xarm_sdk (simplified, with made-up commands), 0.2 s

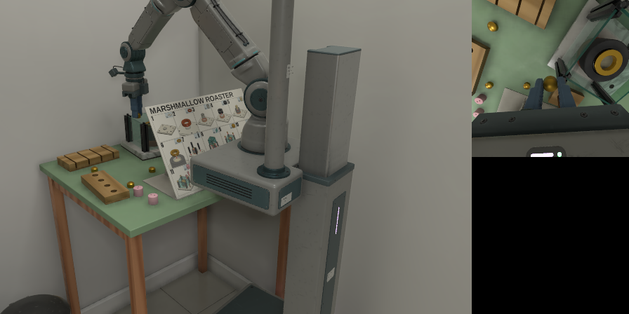R 578 71 182, 0 0 -100, 41 -91 0, 22. Base. Camera -640 1029 617, 58 -73 -37, -78 -62 2
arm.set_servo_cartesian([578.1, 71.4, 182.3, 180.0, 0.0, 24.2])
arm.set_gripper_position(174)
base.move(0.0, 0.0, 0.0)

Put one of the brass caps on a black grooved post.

arm.set_servo_cartesian([580.3, 44.4, 173.3, 179.9, 0.1, 24.1])
arm.set_gripper_position(2)
base.move(-0.1, 0.0, 0.0)
